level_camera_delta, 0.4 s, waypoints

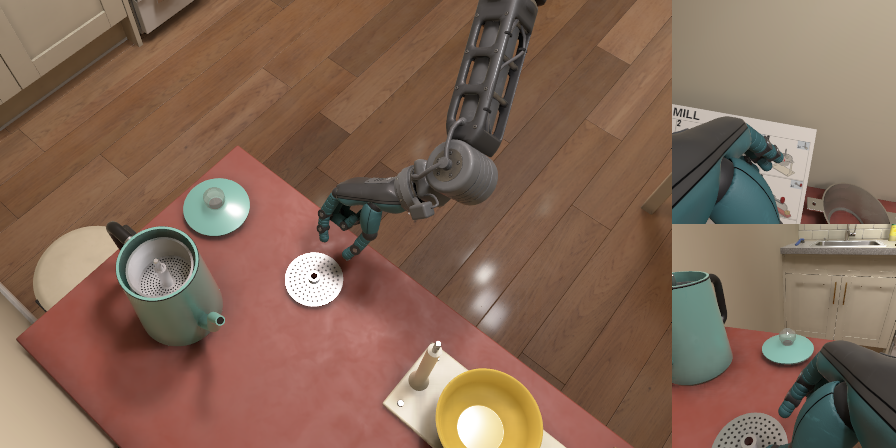R 18 842 417, -36 83 -43, -76 0 64, 16, tips 14 25 124, 15 68 125, 6 44 74, -10 40 66. L 334 577 3, -61 76 22, 32 -2 95, 96, tips 15 12 123, 21 -106 124, 4 -106 125, -13 -107 122. Camera 915, 2 88 47, 100 -2 0

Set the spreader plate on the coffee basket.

R484514495500500500499t500500500i499500500m500499499r500500500 L500500500
